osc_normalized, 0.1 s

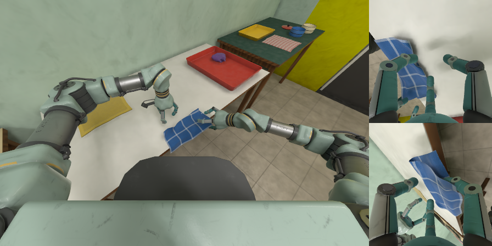R 508 -111 45, 48 63 -61, -87 29 -40, 59, tips 0 -37 147, 33 19 146, -33 19 146. L 514 96 71, 0 0 -100, 60 80 0, 59, tips 0 38 147, 33 -19 147, -32 -19 147. Base. Head 0 54. Camera 99 -1 588, 58 0 -82, 0 -100 0

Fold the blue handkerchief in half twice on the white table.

[0.000, -0.008, -0.005, 0.000, 0.000, 0.000, 0.28, 0.000, 0.008, 0.000, 0.000, 0.000, 0.000, 0.000, 0.000, 0.000, 0.000, 0.000, 0.000, 0.000, 0.000, 0.000, 0.16, 0.000, 0.000, 0.000, 0.000, 0.000, 0.000, 0.000, 0.000, 0.000, 0.000, 0.000, 0.000, 0.000, 0.000]
